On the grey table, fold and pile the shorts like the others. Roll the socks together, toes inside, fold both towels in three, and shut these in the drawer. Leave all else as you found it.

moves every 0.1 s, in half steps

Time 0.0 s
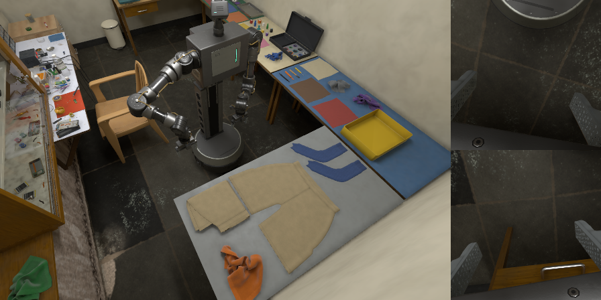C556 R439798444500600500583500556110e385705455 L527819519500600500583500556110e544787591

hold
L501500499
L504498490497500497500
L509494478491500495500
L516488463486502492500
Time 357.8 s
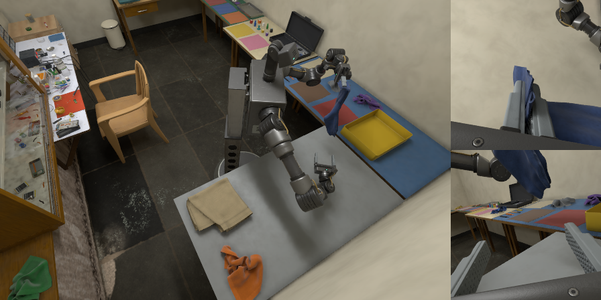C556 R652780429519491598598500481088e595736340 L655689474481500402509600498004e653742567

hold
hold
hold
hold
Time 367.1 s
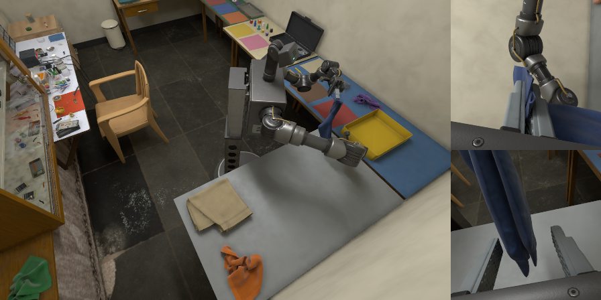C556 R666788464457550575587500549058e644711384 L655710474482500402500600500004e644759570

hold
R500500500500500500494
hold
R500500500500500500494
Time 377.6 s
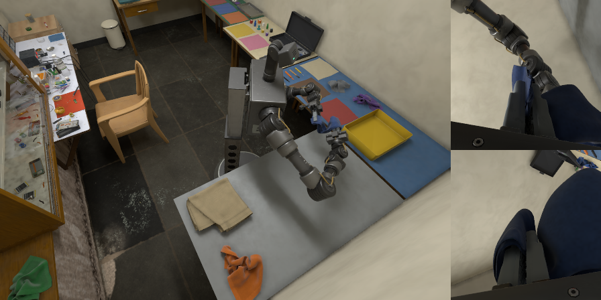C556 R670753468519493598423561519004e614740354 L640754471482500402554583490004e614786574

R500500500508498529500 L501508499
R500500500505498521500 L501506499498500496500
R500500500502498513500
hold
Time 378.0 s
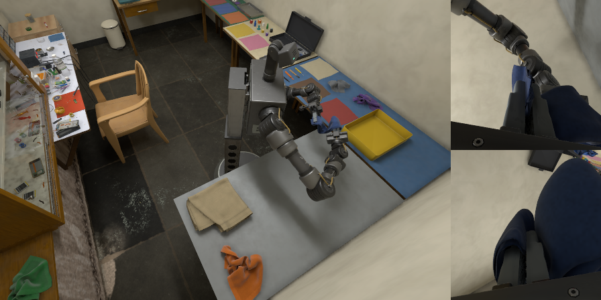C556 R670753468519493598416550520004e613741354 L640755471482500402556582489004e613786574

hold
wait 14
R499500501502500507500 L499502501
R499500501503500514500 L500504500500500497500
R500500500505498524500 L501508501498500493500
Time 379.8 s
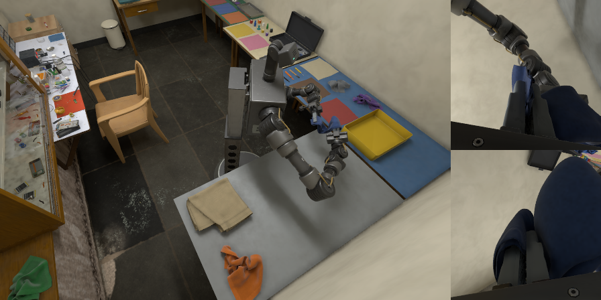C556 R670753468519493598414546520004e613742354 L640755471482500402557582489004e613786574

R500500500505498532500 L503510500498500493500
R500500500507498537500 L503512500498500493500
R500498500508498538500 L501512499500500492500
R500498500508498535500e500500500 L500512500498500490500
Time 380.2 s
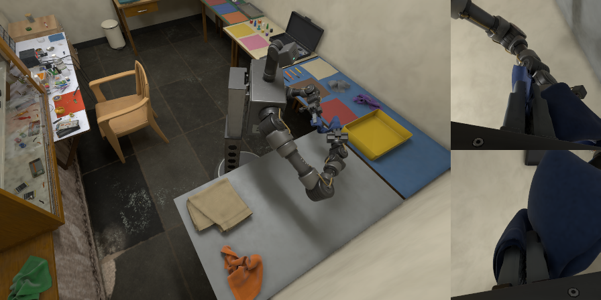C556 R670753468519493598405524520004e613743354 L641757471482500402561579489004e613786574

R500498500508498535500 L503510500498500490500
R500500500507498537500 L504510501498500493500
R500500500507496537500 L506512500498500493500
R500500500508496535500 L504512498498500493500
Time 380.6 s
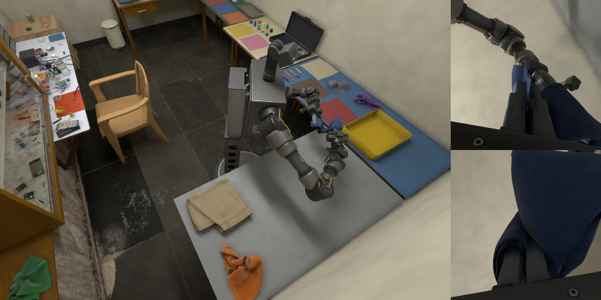C556 R670753468519494598402498519004e613743354 L641760471481500402565575488004e612787575

R499500501508498535500 L504512498500500492500
R497500500507498537500 L504512498500500492500
R499498499507498537500 L506512500498500490500
R500500500507498537500 L506512500497500492500
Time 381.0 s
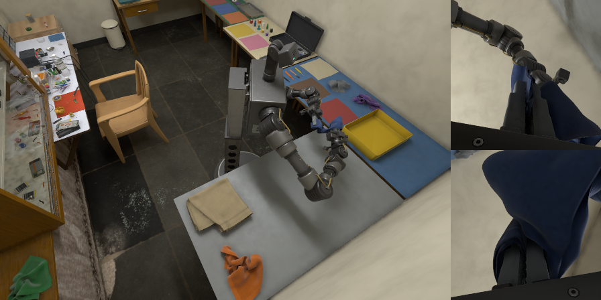C556 R670753468519494598405473517004e612744354 L642762471481500402569571487004e612787575

R500500500508498535500 L506512500498500493500
R500500500508496535500e501500501 L507512498498500493500
R500500500507496537500 L507512498500500492500
R500500500507498537500 L507512498500500492500
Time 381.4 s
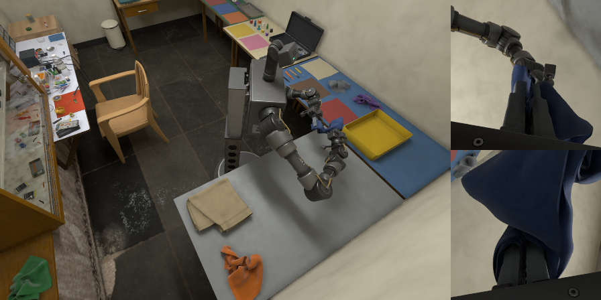C556 R670753468519493598413452513004e612745354 L644764471481500402572568486004e612786575

R500500500507498537500 L506512500498500493500
R499500501508498535500 L506512500497500492500
R499498501508498535500 L507514498498500493500
R500498500508498535500 L507512498500500492500
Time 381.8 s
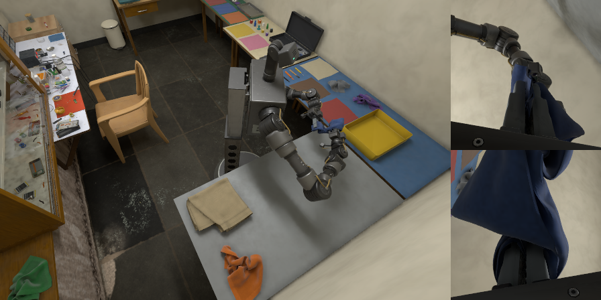C556 R670753468519493598430429509004e611746354 L645767470481500402576563485004e612786575

R500500500507496537500 L507512498498500490500
R500500500507496537500 L507512498498500490500
R500500500507498537500 L507514498498500490500
R500500500508498535500e500500500 L510512498498500490500
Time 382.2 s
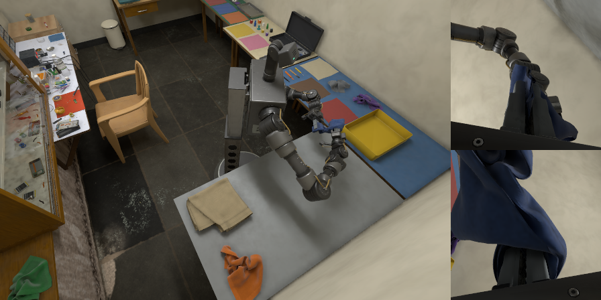C556 R670753468518494598447415504004e611747355 L646769470481500402580559485004e613786575

R500500500508498535500 L510514498498500490500
R500500500507498537500 L510514498498500490500
R500500500507498537500 L510514498498500490500
R500498500507498537500 L510512498498500490500
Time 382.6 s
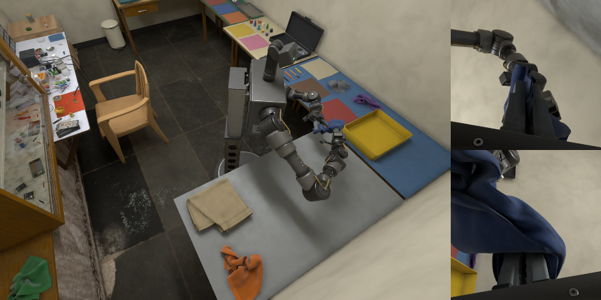C556 R670753468519494598470405500004e610748355 L648772470481500402583553484004e614786575

R500498500508496535500 L511512497498500490500
R499500501508496535500 L513514498498500490500
R500500500508498535500 L514514497498500490500
R500500500507498537500 L514514497498500490500
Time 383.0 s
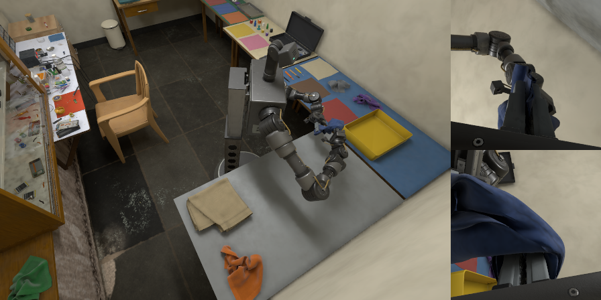C556 R670753468519493598498400494004e610749355 L651775469481500402587546483004e615785574

R499500499507498537500 L514512497498500490500
R499500501507498537500 L513514498498498490500
R500500500508498535500 L514514497498498490500
R499500501508496535500 L514514497498500490500
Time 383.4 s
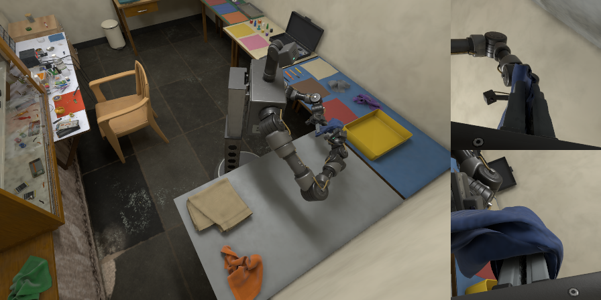C556 R670753468519494598520403490004e609751356 L654778469481500402590541483004e617784573

R500498503508496535500e489534514 L516514498498500490500
R500498503505498532500e476578540 L514514497498500490500
R500500503505498530500e465612569 L513512498498500490500
R500500500505498527500e472608586 L511510497498500493500
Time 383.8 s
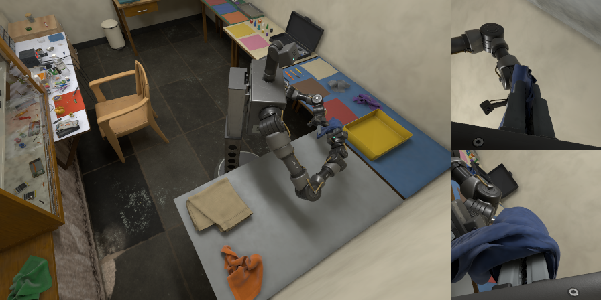C556 R670753469518494598542410486004e605764363 L657781468481500402592535483004e619783573

R500498497505498524500e481588587 L510508498500500494500
R501500496503500517500e491556565 L507506498498500496500
R500500497
hold
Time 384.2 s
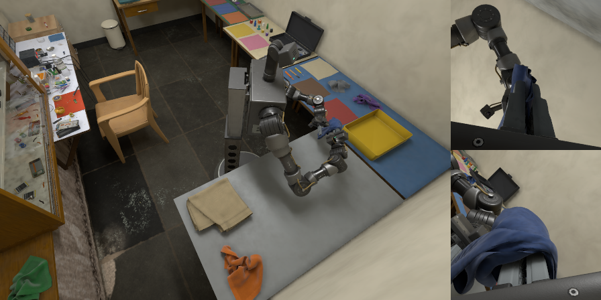C556 R670753468519493598555418484004e602777376 L659782468481500402593531482004e620782572

hold
hold
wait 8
L501502501
L504504501500500497500
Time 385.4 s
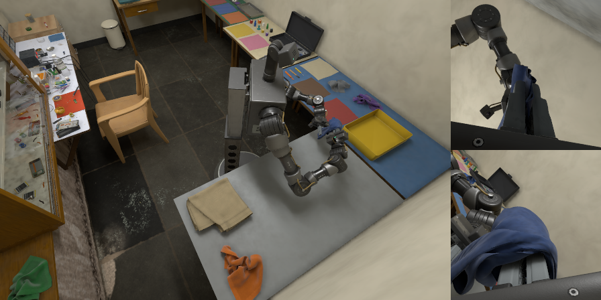C556 R670753468519493598555418484004e602777376 L658782468481500402593531482004e620782572

L506506500500500494500
L507508498500500494500
L508510500498500496500
L508510500497500494500
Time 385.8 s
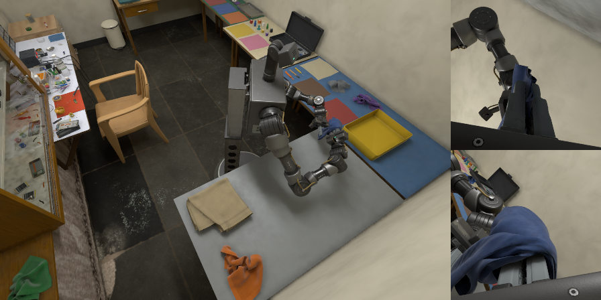C556 R670753468519493598555418484004e602777376 L660784468481500402594528482004e621781572

L507508501498500493500
L507508501500500494500
L508508500500500494500
L508510500500500494500
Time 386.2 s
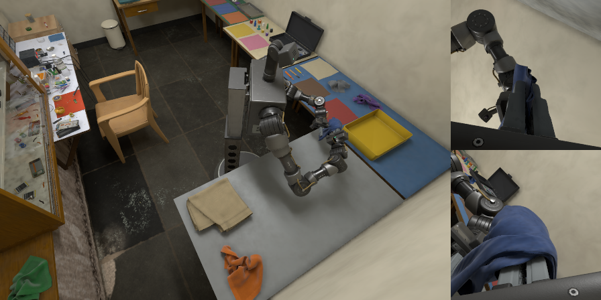C556 R670753468519493598555418484004e602777376 L662786468481500402595524482004e623780571

L508510500500500494500
L507510501500500494500
L508508500498500493500
L508508500
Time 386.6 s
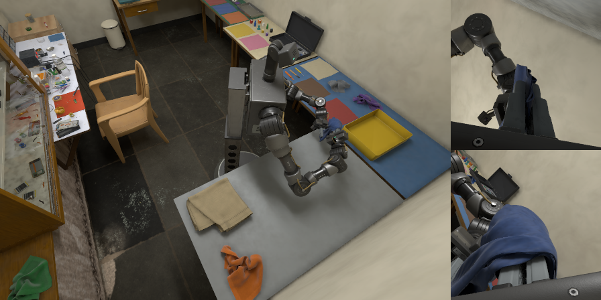C556 R670753468519493598555418484004e602777376 L663788468481501402596520482004e624779571

L508510500498500496500
L507510501500500494500
L507510501498500493500
L507510501
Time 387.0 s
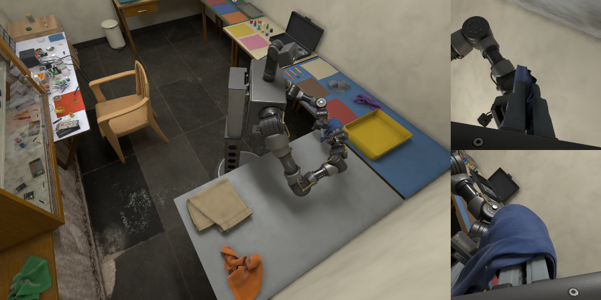C556 R670753468519493598555418484004e602777376 L665789468481500402597516481004e626778570

L507508498498500496500
L506506500
L503502500500500497500
hold
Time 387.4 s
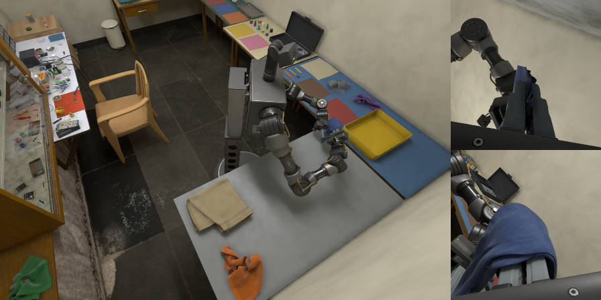C556 R670753468519493598555418484004e602777376 L666790467481500402597514481004e627778569

hold
L499502501
hold
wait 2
L508498500498500493500
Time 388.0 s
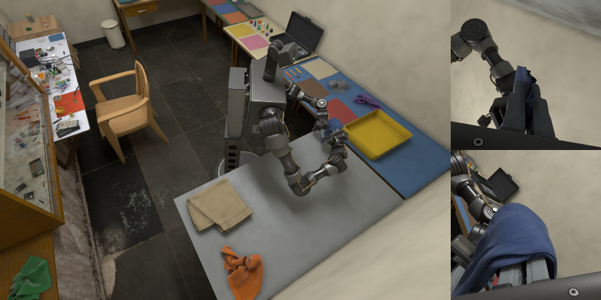C556 R670753468519493598555418484004e602777376 L666791467481500402597514481004e627778569

L521496498497500483500
L532494495495500473500
L539492493493500466500
L542488493493500463500
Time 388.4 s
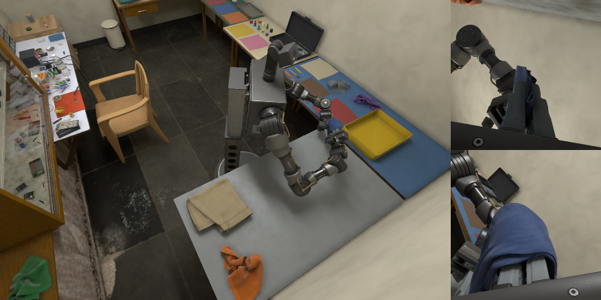C556 R670753468519493598555418484004e602777376 L673789466481500402598494481004e632773568

L542486493493500463500
L539486493493500463500
L539484493492498462500
L539480493492498462500
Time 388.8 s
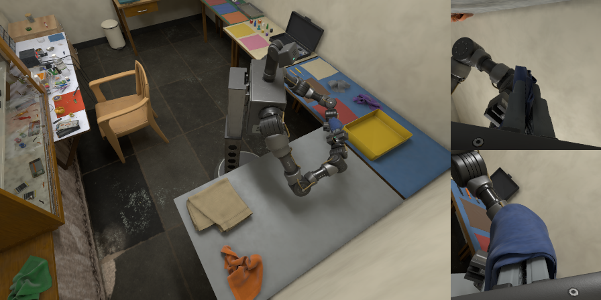C556 R670753468519493598555418484004e602777376 L681786465481500402593468482004e639766565

L538476495492500462500
L535474495493500463500
L532472495493500463500
L532470495492500462500
